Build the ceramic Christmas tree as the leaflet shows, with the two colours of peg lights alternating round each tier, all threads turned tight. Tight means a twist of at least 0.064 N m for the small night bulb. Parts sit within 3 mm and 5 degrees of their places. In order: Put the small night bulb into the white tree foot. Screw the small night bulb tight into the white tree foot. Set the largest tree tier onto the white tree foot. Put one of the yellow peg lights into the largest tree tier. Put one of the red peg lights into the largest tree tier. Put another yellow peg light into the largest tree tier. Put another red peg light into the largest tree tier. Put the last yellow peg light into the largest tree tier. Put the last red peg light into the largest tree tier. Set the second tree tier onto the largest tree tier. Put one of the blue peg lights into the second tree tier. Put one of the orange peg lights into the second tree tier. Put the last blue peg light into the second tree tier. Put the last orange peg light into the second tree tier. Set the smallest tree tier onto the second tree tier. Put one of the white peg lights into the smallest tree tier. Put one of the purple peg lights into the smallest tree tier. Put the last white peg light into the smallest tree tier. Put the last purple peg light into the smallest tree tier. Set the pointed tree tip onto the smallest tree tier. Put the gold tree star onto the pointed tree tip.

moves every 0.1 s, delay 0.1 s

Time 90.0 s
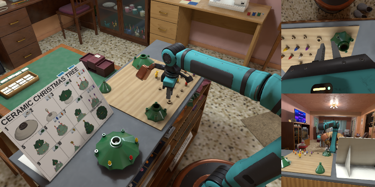C542 R538680446499600499459499409022

R540504558
R540504558501499499500
R540504558
R539505557
R537506554
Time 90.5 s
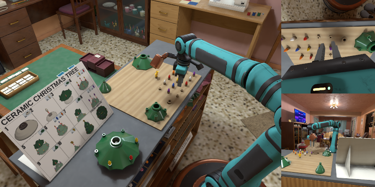C542 R556682470499600499461499408022

R530513543501499499500
R521519530
R512521516
R505517507
R502509501501500500500
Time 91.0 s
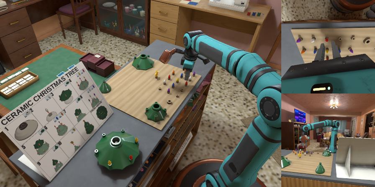C542 R566689485500600499461499408022

R501503499
hold
hold
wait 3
R500499498
hold
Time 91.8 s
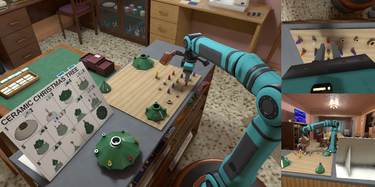C542 R566691485500600500461500408022

hold
hold
R500503499
R501507499
R501513499
R501515499
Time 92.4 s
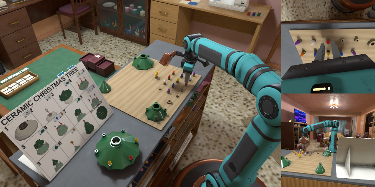C542 R566693485500600500461500408022

R500513499
R500509498
R500505499
hold
hold
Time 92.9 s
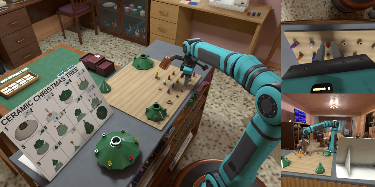C542 R566698485500600500461500408022

R501499499500500500487
hold
hold
R500498499501500500496
hold
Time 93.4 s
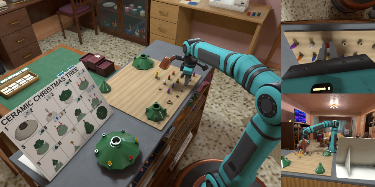C542 R566698485500600500461500408011

hold
hold
hold
R501492498
R500482498
R497465494
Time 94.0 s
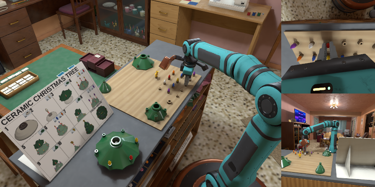C542 R566697485500600500461500408011

R491454489
R480453477
R469461466
R460475456499499500500
R456486451
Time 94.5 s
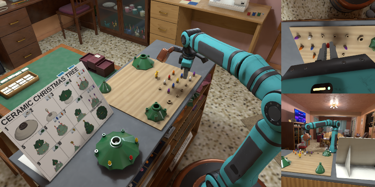C542 R558680477500600501461501408011

R454494449
R453496448
R453497448
R453497448500499501500
R453498448
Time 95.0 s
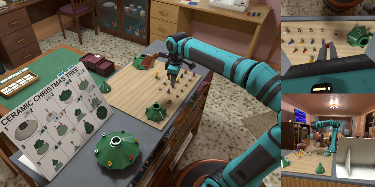C542 R537677456501600501462501407011

R453498448499499501500
R453497448
R453497449499499501500
R453497449
R453498449
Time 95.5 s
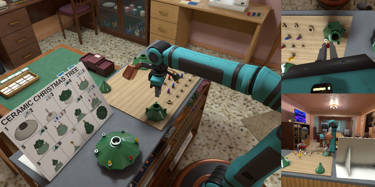C542 R516676435501600501464501407011

R453498448499499501500
R453498448
R453497448
R453497449
R455499451
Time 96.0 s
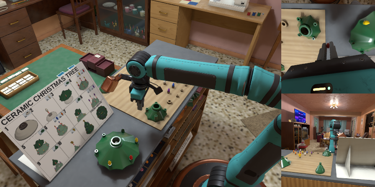C542 R495675413501600501465501406011

R458503455499499501500
R468513464
R478521475
R489523487
R496518495
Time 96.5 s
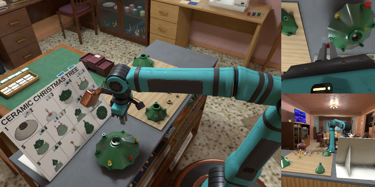C542 R480679397500600500465500406011

R500510499
hold
hold
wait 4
R501499501
hold
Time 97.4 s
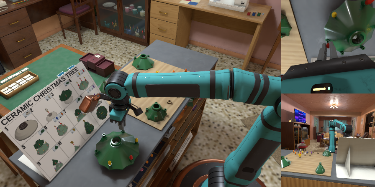C542 R479683397500600500465500406011

hold
hold
R501503499
R502506499
R502508499
R502508500
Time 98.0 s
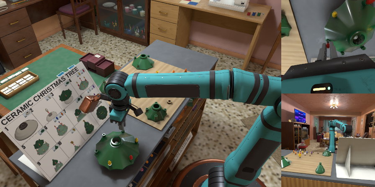C542 R479685397500600500465500406011

R501507500
R501506500
hold
R501501499
hold
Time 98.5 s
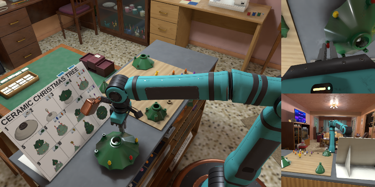C542 R480687397500600500465500406011

hold
R501499500500500500514
R501499500500500500511
hold
hold
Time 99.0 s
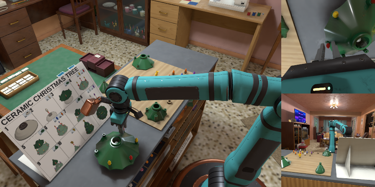C542 R480688397500600500465500406022

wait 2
R501492500
R501483500
R503472504
R508467509500499500500
R518473522500497500500
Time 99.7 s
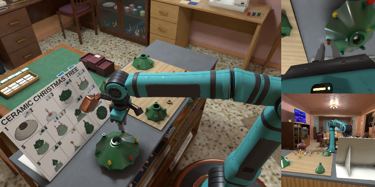C542 R480680398500600500466500406022

R527484535500495500500
R536496546500494500500
R539502551500494500500
R541504554501493499500
R541503554501493499500
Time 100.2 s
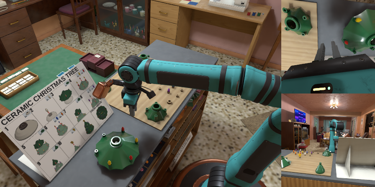C542 R493677414499600499473499404022

R542504555501493499500
R542504554501493500500
R542504555501493500500
R542504555501493500500
R542504555501493499500
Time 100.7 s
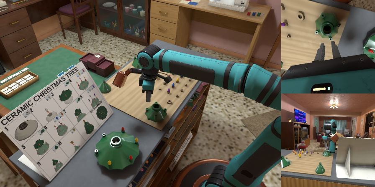C542 R513679440499600499484499401022

R542504555501493499500
R542504554501493499500
R541504555501493499500
R541504555501493499500
R541504555501493499500
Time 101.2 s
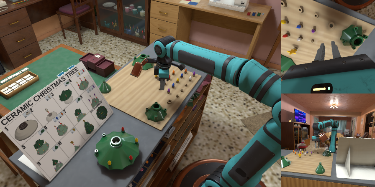C542 R529681461499600499494499400022

R542504555501493499500
R542504554501493499500
R541504553501493499500
R538506549501494499500
R530513539501495499500
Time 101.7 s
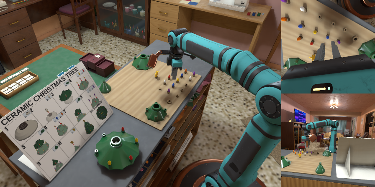C542 R548683484499600499504499400022

R521519527
R512521514501498500500
R505516506
R502508501
hold
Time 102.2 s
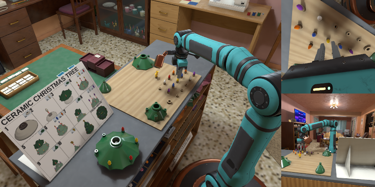C542 R555690493499600500508500400022

hold
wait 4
R500499498
hold
hold
hold
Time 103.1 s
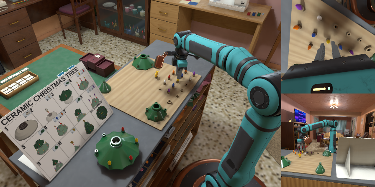C542 R555691493500600500508500400022

R501503499
R501507499
R501513499
R500515499
R500514499
R500509499
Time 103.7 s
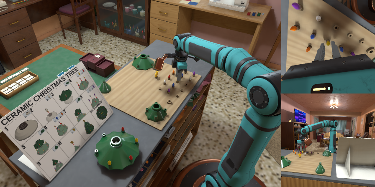C542 R555696493500600500508500400022

R501505498
R501501498
hold
R500498499500500500487
hold
